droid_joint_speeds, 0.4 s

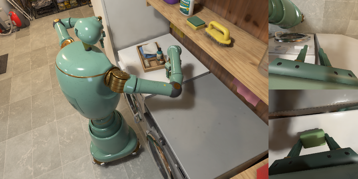R joints 69 47 -57 96 115 -127 12, 524 -289 889, 0 0 -100, -96 29 0, 74. L joints 122 76 -108 130 131 -109 54, 379 327 975, 0 0 -100, 56 83 0, 39. Torso joints 276. Base. Camera -267 -780 1831, 41 50 -77, 68 -72 -10

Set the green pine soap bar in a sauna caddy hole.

[0.43, -0.12, -0.23, 0.40, 0.63, -0.39, 0.24, 0.42, -0.02, -0.01, 0.00, -0.01, -0.02, 0.02, -0.01, 0.65, 0.004, 0.000, 0.000, 0.000]
